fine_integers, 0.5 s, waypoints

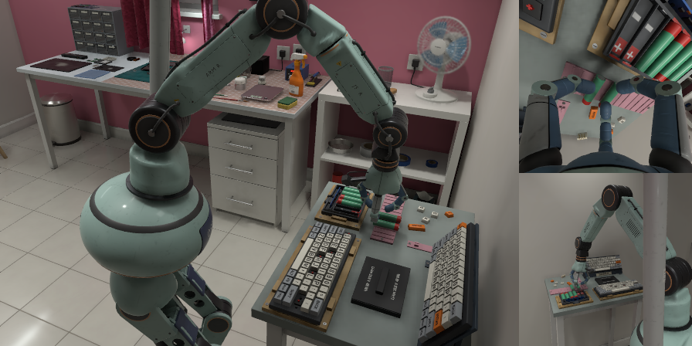R 514 -15 42, 5 13 -99, 40 91 14, 33, tips 0 -25 132, 21 13 133, -21 13 133. Base. Camera 224 -928 675, -1 87 -50, 100 2 0
51418,-1495,4182,6362,30448,2092,3343,0,-2451,13242,2125,1288,13304,-2125,1277,13338,0,0,0

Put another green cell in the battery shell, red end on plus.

52855,-2717,3806,6328,30373,2394,3315,0,-2443,13241,2132,1194,13226,-2134,1185,13279,-4,1,1
